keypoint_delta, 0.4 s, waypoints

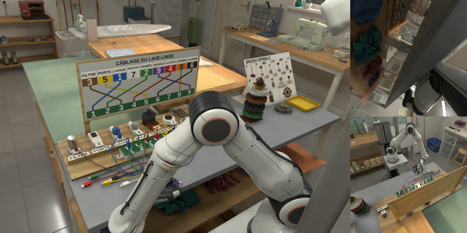R 57 718 724, 86 21 46, -46 -8 89, 3, tips 22 47 154, 26 79 157, 9 64 89, -14 61 80, -31 59 72. Base. Camera 727, 3 51 86, 100 -6 0

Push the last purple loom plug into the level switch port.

R521425530471570495475571487t506525488i505476486m500500501r499500501l500500500 B500500500
